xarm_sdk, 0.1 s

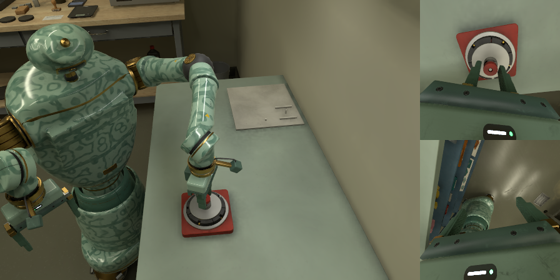R 433 -269 130, 0 0 -100, 0 -100 0, 110. L 618 64 78, 0 0 -100, 44 -90 0, 38. Base. Camera 992 -273 748, -53 52 -67, 73 68 -4
right.set_servo_cartesian([433.3, -269.5, 130.5, 179.9, 0.0, 0.1])
right.set_gripper_position(850)
left.set_servo_cartesian([617.8, 64.2, 78.2, 179.9, -0.1, 25.8])
left.set_gripper_position(292)
base.move(0.0, 0.0, 0.0)

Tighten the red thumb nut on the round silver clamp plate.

right.set_servo_cartesian([433.6, -269.3, 130.3, 179.9, 0.1, 0.1])
left.set_servo_cartesian([618.0, 64.3, 77.9, 179.9, -0.1, 25.5])
